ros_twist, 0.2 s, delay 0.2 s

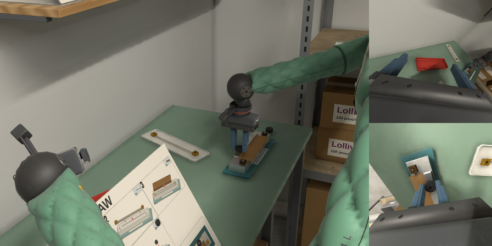R 544 -375 889, 0 0 -100, 100 -7 0, 26. L 718 269 1129, 58 -72 -38, -70 -68 22, 110. Base. Camera 116 865 1584, 41 -81 -42, -90 -44 -3

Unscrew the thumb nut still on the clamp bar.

right_twist: {linear: {x: 0.000, y: 0.000, z: 0.000}, angular: {x: 0.00, y: 0.00, z: 2.17}}
right_gripper: {position: 0.018}
left_twist: {linear: {x: 0.000, y: 0.000, z: 0.000}, angular: {x: 0.00, y: 0.00, z: 0.00}}
left_gripper: {position: 0.110}
cmd_vel: {linear: {x: 0.000, y: 0.000}, angular: {z: 0.00}}
